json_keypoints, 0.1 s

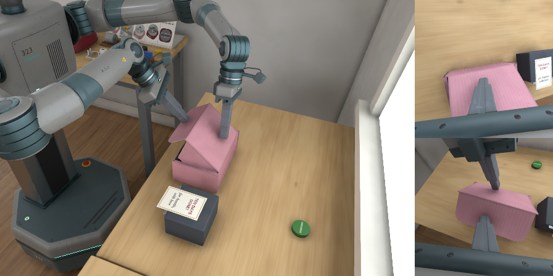R 622 41 960, 51 28 -81, 29 -95 -14, 0. L 752 59 932, 8 -27 -96, 8 -96 28, 0. Base. Camera 989 -640 1564, -29 69 -66, 90 42 5
{"right": {"points": [560.6, 7.4, 1057.6, 618.8, 50.1, 961.2, 624.7, 31.2, 958.5]}, "left": {"points": [742.4, 91.5, 1047.4, 752.6, 49.7, 935.0, 750.9, 68.8, 929.5]}, "base": [0.0, 0.0, 0.000]}

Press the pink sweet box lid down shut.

{"right": {"points": [567.1, 8.2, 1043.5, 626.3, 50.9, 947.8, 632.1, 32.0, 945.0]}, "left": {"points": [740.0, 90.8, 1045.0, 750.1, 49.1, 932.5, 748.5, 68.3, 927.1]}}
